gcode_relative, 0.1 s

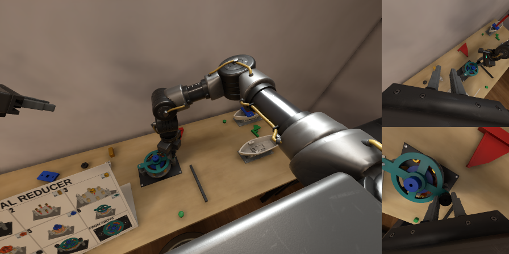R 495 -76 113, 0 1 -100, 68 -73 -1, 28. L 597 252 415, 41 -49 -77, -77 -64 0, 23. Base. Camera 123 -28 709, 62 -23 -75, -35 -94 0

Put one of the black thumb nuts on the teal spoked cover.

T1 G91 G1 X0.0 Y0.0 Z0.0 A-0.2 B0.1 C-11.9 S1.2
